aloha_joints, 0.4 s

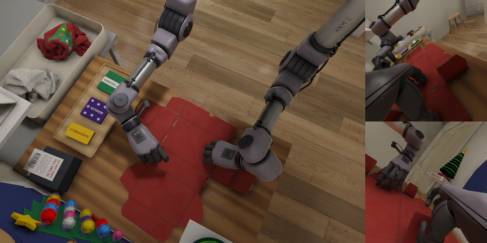R joints 22 1 69 68 -71 -81, 565 -75 51, 19 49 -85, 32 79 52, 21, tips 17 23 108, 23 73 110, 5 43 75, -11 40 66, -27 38 60. L joints 11 -9 89 29 -97 -83, 440 103 17, 1 -1 -100, -2 100 -1, 77, tips 13 -2 124, 25 -93 125, 5 -94 125, -15 -94 122, -38 -93 108. Torso joints 630. Base. Camera 656 105 890, -27 -20 -94, -53 85 -3
[0.191, -0.166, 1.551, 0.498, -1.685, -1.456, 0.80, 0.013, -0.002, 0.124, 0.025, -0.093, 0.125, 0.005, -0.094, 0.125, -0.015, -0.094, 0.122, -0.038, -0.093, 0.108, 0.384, 0.022, 1.205, 1.185, -1.234, -1.409, 0.21, 0.017, 0.023, 0.108, 0.023, 0.073, 0.110, 0.005, 0.043, 0.075, -0.011, 0.040, 0.066, -0.027, 0.038, 0.060, 0.630, 0.000, 0.000, 0.000]

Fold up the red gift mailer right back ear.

[0.186, -0.168, 1.526, 0.487, -1.663, -1.459, 0.79, 0.018, -0.005, 0.125, 0.025, -0.093, 0.125, 0.005, -0.098, 0.127, -0.015, -0.094, 0.122, -0.038, -0.093, 0.108, 0.360, -0.041, 1.150, 1.150, -1.104, -1.446, 0.25, 0.015, 0.019, 0.109, 0.023, 0.073, 0.110, 0.005, 0.044, 0.075, -0.011, 0.040, 0.065, -0.027, 0.038, 0.060, 0.629, 0.000, 0.000, 0.000]
